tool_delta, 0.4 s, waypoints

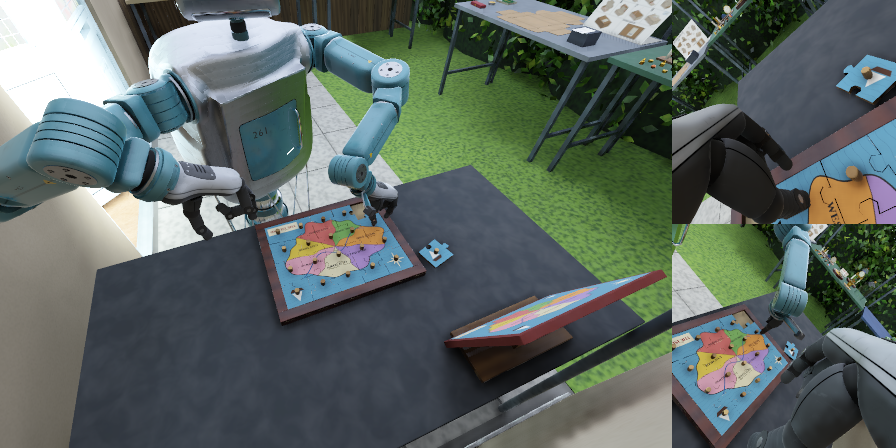R -177 368 331, 1 100 0, 84 -1 54, 40, tips 16 9 124, 15 84 126, 6 44 74. L 116 614 569, -1 100 0, -84 -1 -55, 14, tips 15 -27 125, 16 -68 125, 7 -43 71. Base. Camera 677, -1 75 66, 100 1 0

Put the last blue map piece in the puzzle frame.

R500500500500500500501t500500500i500500500m499499500 L597448486501500555501t500501500i500500500m500499503 B500500500
